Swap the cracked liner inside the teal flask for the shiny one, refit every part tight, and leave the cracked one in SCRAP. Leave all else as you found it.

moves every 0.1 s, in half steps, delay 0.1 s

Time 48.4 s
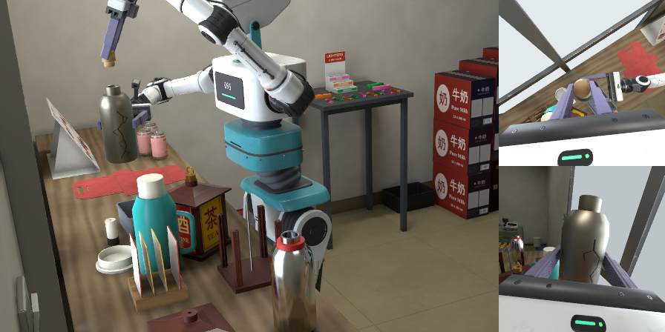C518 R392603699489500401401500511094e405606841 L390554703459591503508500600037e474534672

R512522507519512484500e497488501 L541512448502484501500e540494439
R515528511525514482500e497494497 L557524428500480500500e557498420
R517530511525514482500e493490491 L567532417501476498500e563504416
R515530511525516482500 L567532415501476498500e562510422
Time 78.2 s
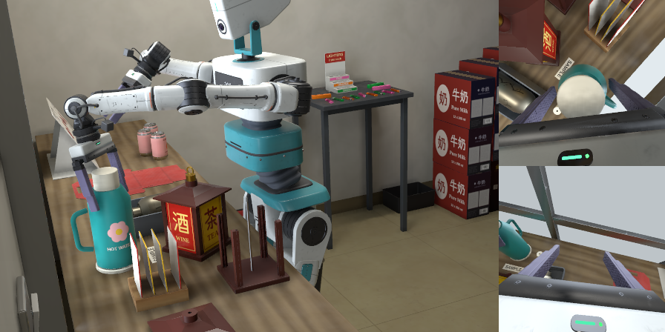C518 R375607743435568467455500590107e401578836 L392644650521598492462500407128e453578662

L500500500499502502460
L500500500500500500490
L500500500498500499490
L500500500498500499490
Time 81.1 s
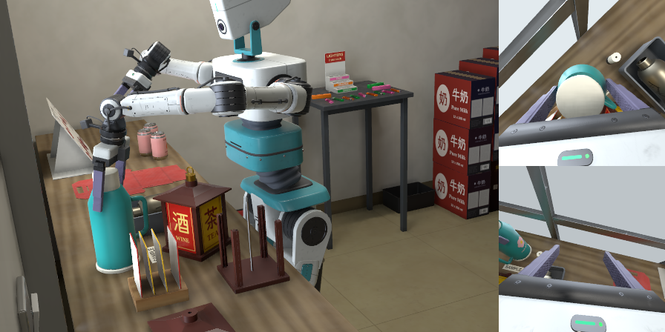C518 R375607743435568467455500590107e401578836 L389645651479598507533501594115e477575632

L504514500500602500500e481526509
L504520500501602498500e467528521
L505526498499600497500e459526531
L505532498498598499500
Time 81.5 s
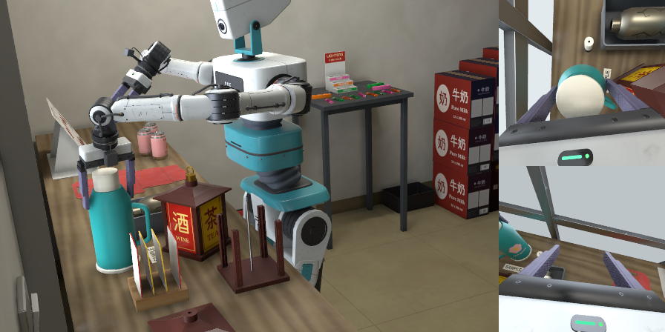C518 R375607743434568467455500590107e401578836 L390645651489597520589500545115e473580634

L506534496498590499500
L504534495499580497500
L504530495497570497500
L504528495496560498500
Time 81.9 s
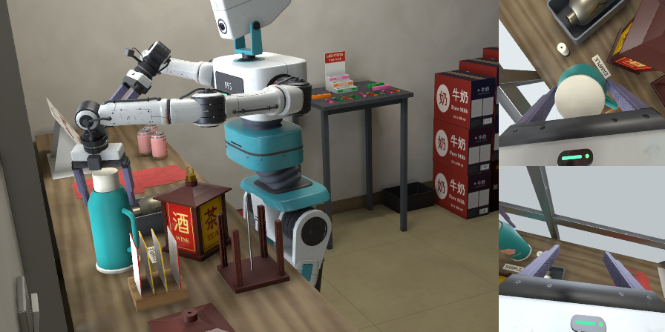C518 R375607743434568467456500590107e401578836 L391646652504597523599500483115e464583643

L502528494498552499500
L502530494498546499500
L502530496498538499500
L502530496498532499500
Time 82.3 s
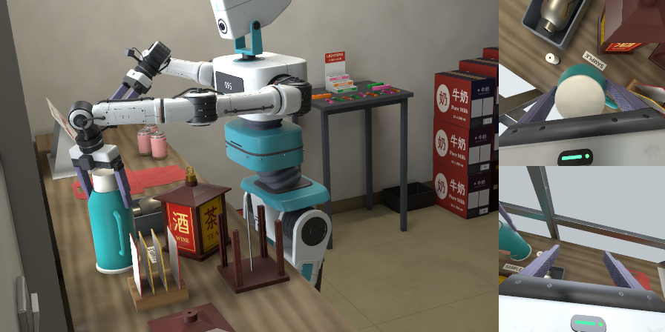C518 R375607743434568467455500590107e401578836 L391646651510597520587500452115e458584651

L499530497498522499500
hold
hold
hold
L501518498500506500500
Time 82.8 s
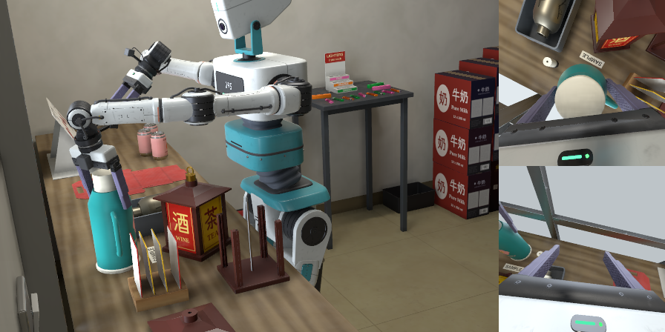C518 R375607743434568467455500590107e401578836 L391646651512598518583500444115e456584654

L501508498500504500513
L499506497
hold
L501506498500502500500
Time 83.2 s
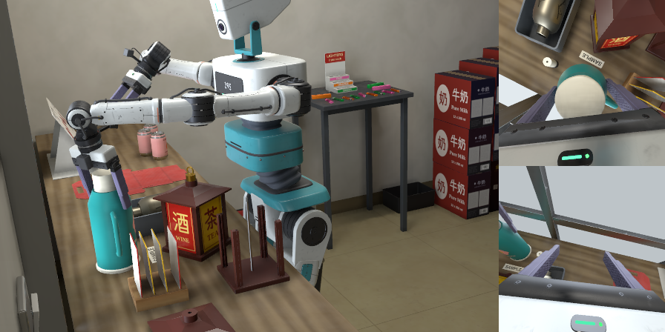C518 R375607743434568467455500590107e401578836 L391646651512598518583500444115e457584653

hold
hold
L500496500
L500478500
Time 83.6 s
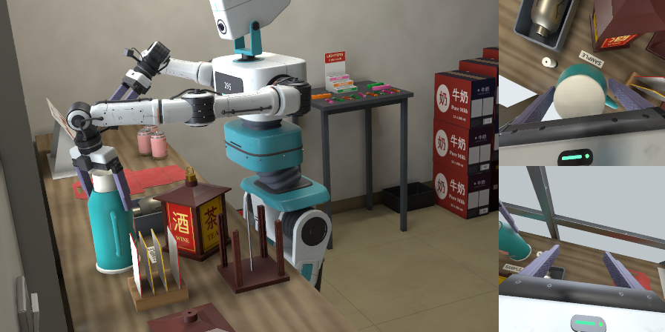C518 R375607743435568467455500590107e401578836 L391647651512598518582500443128e457585652

L498458499500494500500
L499444502500478500500e503464499
L499436502500460500500
L498420499500440500500
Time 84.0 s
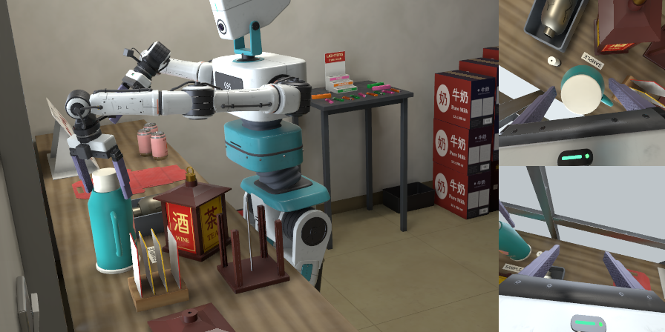C518 R375607743435568467455500590107e401578836 L391637651510598519588500453128e457580653

L500410500500424500500
L506412502500422500500
L515420506501428498500
L534430512503432499500e560458449
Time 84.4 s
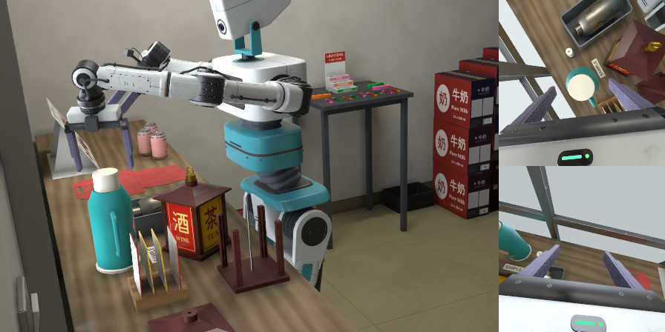C518 R375607743435568467455500590107e401578836 L392618651499598521600501504128e464571646

L551440517502434501500
L558452517502442501500
L551464517503456499500
L529482510502476496500
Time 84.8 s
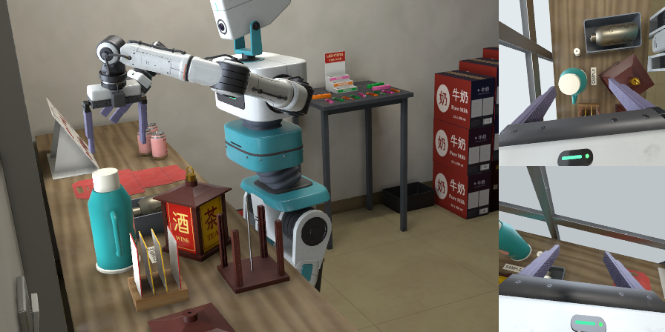C518 R375607743435568467455500589107e401578836 L402606655488598519588501548128e480563634

L509496504501492498500
hold
L500500500
hold
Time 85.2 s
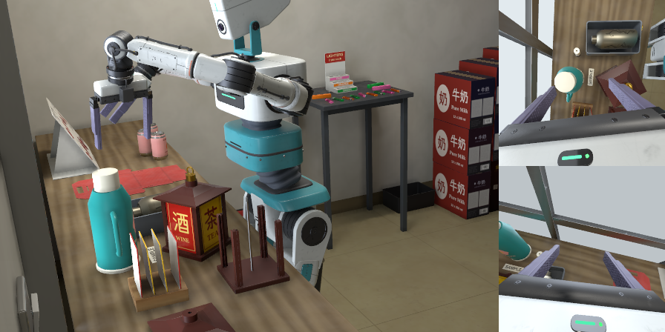C518 R375607743435568467455500590107e401578836 L405605656488598518584501554128e484562632

hold
hold
hold
hold
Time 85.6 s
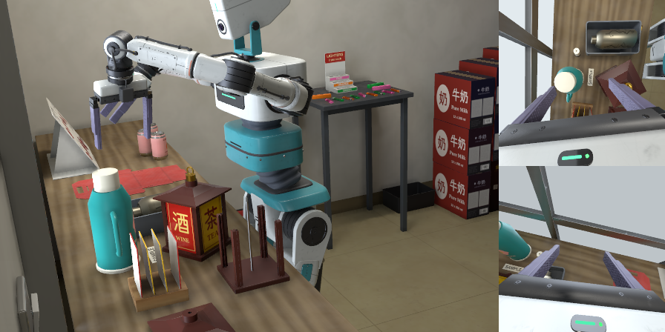C518 R375607743435568467455500590107e401578836 L404605656488598518584500554128e484562632

hold
hold
hold
hold
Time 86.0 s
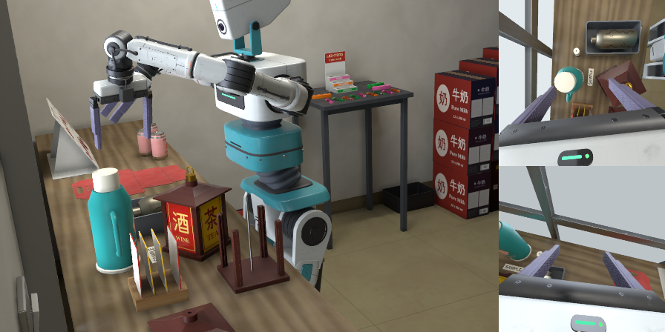C518 R375607743435568467455500590107e401578836 L404605656488598518584500554128e484562632

done
